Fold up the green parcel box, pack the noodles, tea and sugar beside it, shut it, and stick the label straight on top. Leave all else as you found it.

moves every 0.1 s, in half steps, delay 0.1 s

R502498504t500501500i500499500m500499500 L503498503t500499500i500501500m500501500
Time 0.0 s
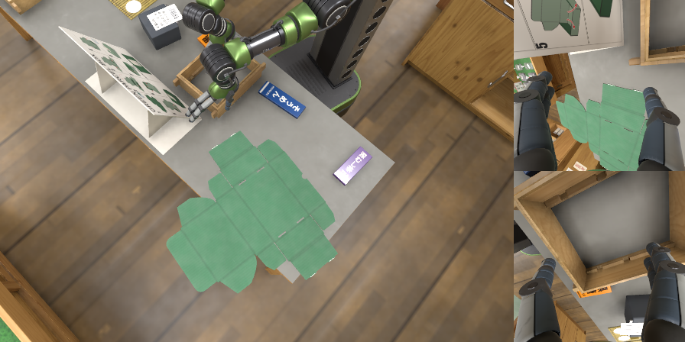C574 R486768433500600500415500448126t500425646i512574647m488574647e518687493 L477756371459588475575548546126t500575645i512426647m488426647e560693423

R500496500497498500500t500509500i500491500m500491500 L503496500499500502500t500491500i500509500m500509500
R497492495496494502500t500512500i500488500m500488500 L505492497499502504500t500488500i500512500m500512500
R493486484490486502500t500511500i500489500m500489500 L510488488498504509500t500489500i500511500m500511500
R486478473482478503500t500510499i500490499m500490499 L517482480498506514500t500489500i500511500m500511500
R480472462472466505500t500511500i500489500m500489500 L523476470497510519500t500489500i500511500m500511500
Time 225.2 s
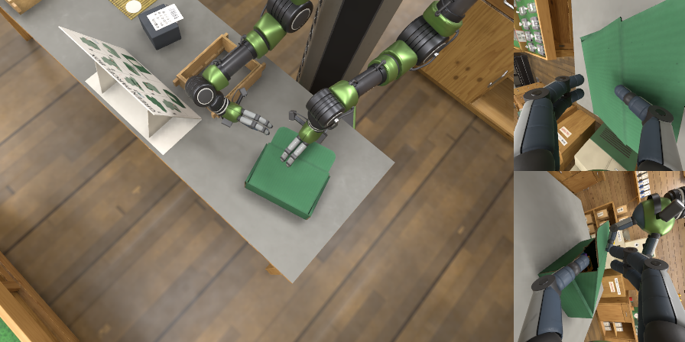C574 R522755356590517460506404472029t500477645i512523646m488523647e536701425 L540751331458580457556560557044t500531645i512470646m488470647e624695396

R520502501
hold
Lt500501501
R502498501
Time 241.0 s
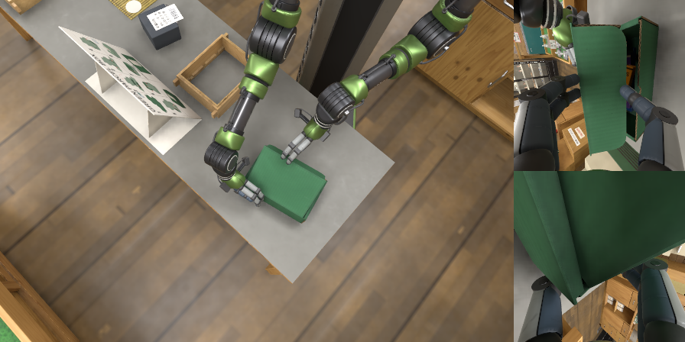C574 R513782305562564455557423470029t500476646i512522647m488523647e522691392 L541754333444564448547577544057t500539646i512464646m488467647e635699404

L496494489510500488500t500480496i500515498m500512498
L496490489510500488500t500478495i500517497m500514497
L495490490510500488500i500517497
L497494492510500488500t500478495
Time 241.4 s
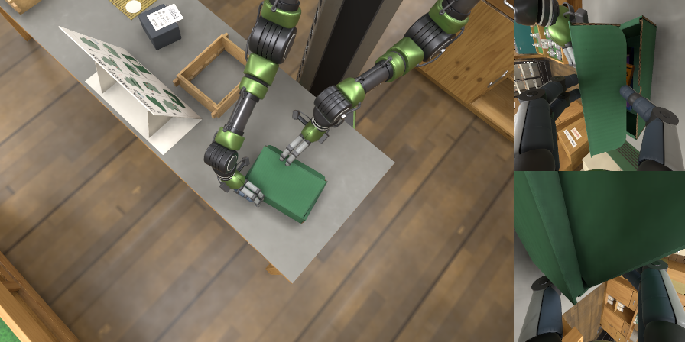C574 R512782305562564455557423470029t500476646i512522647m488523647e522691392 L540754332447570452551572548056t500539645i512464646m488468646e631698401

L497496495508500488500
Ri500502500 L498498496m500512498
hold
L500502497501502496500
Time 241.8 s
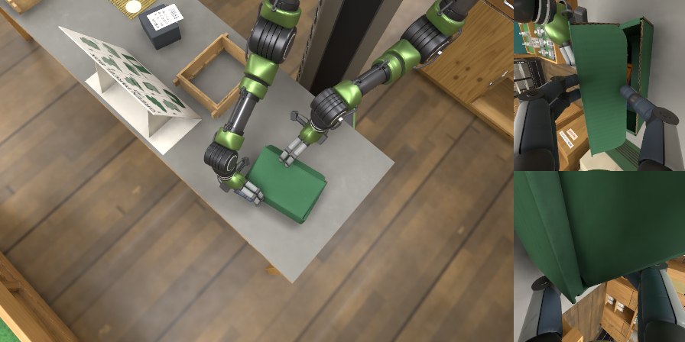C574 R512782305562564455557423470029t500476646i512522646m488523647e522691392 L540753331451575455554567551056t500539645i512465646m488469646e627697398

hold
hold
hold
Ri500503500 Lt500483497i500512499m500509499
Lt500494500i500504500m500503500
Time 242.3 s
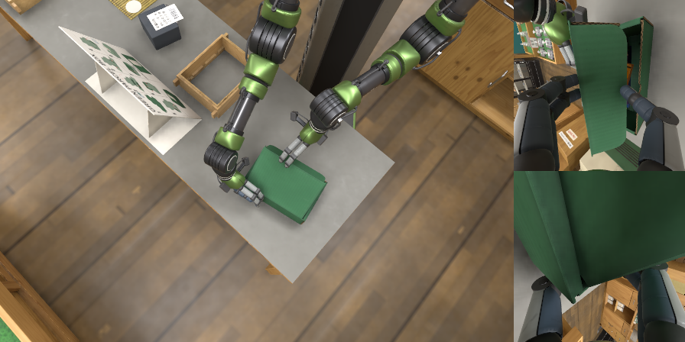C574 R512782305562564455557423470029t500476646i512522646m488523647e522691392 L540752331451575455555566551056t500539645i512465646m488469646e627696398

Ri500503501 Lt500501500i500499500m500499500
Lt500502500i500499500m500498500
Ri500503501 L500500503i500499500
L503494505
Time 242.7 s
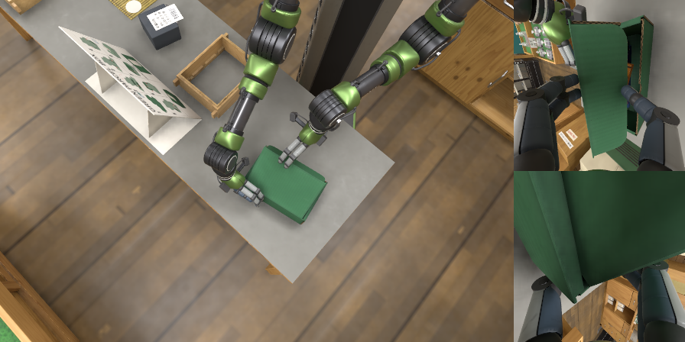C574 R512782305562564455557423470030t500476646i512523647m488523647e522691392 L539753330452576456555565551059t500541645i512464646m488467646e626696397

L508488509
L511482515
L513476519499502502500t500499500
L515472523
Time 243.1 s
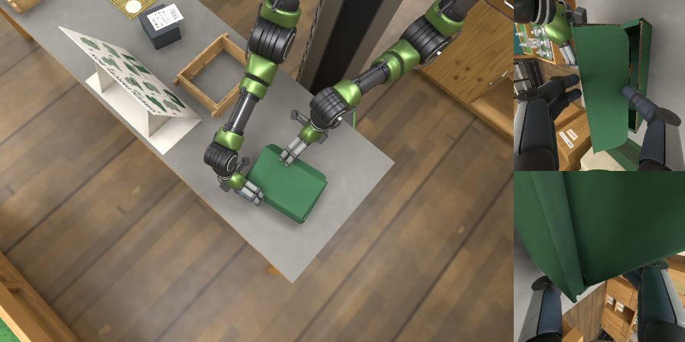C574 R512782305563564455557423470030t500476646i512524647m488523647e522691392 L540751332452576456556565551061t500543645i512464646m488467646e627697398

L516468524t500500501i500504501m500503501
Ri500501500 L515464523t500500501
L514464520t500499500i500505500
L508470512i500501500m500501500
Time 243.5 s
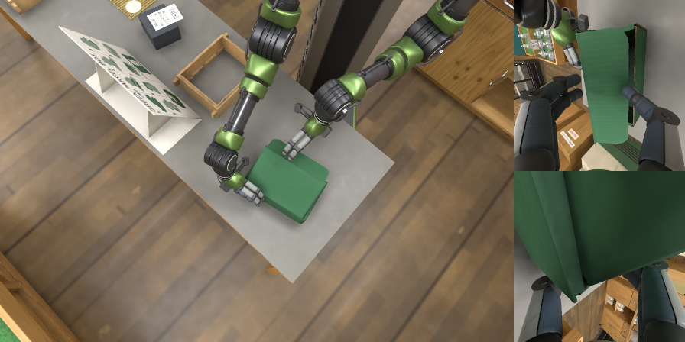C574 R513782305563564455557423470030t500476646i512524647m488523647e522691392 L542747335451575456556566551058t500543646i512467647m488469647e630698401

L505476504t500494499i500503499m500504499
L500488497501500498500t500487498i500507499m500509498
L497500492t500480496i500513497m500514496
L493514489504500495500t500483497
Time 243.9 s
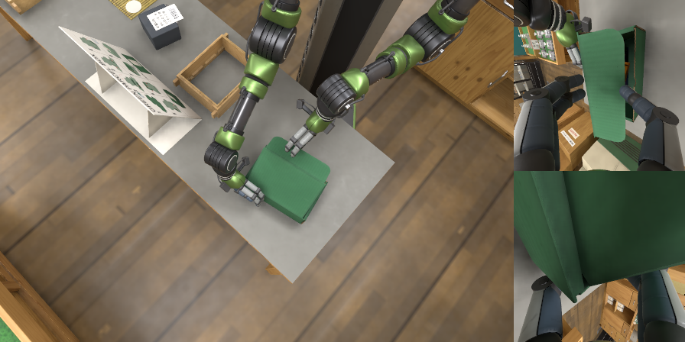C574 R513782305563564455557423470030t500476646i512523647m488523647e522691392 L543744335452576456556565551040t500532644i512474645m488477645e630698401

Ri500501500 L493526486506500492500t500490498m500506498
L490532484512500489500t500505503i500492502m500489503
L487536481513500488500t500509504i500490503
L487534481508500491500t500510504
